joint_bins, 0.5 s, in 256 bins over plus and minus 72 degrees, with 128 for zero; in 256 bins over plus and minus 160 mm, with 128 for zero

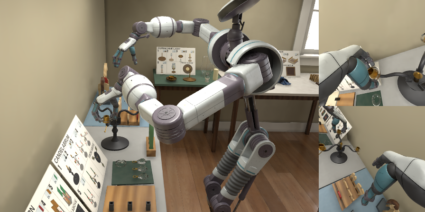R joints -14 98 32 105 107 -54 -16, 623 -489 1170, -1 0 -100, 85 53 0, 119, tips 21 -14 152, 30 130 154, 6 130 154. L joints 82 31 -73 109 35 -95 82, 711 24 1013, 0 -2 -100, -97 -24 1, 53, tips 21 -17 153, 34 -91 155, 9 -90 155. Torso joints 524. Base. Camera 564 1438 1653, -8 -92 -37, -100 7 4

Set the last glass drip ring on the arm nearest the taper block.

128 128 128 129 128 128 129 255 128 128 128 128 128 128 128 128 128 131 141 133 135 142 140 108 166 128 137 128 128 115 128 128 115 128 128 128 128 128
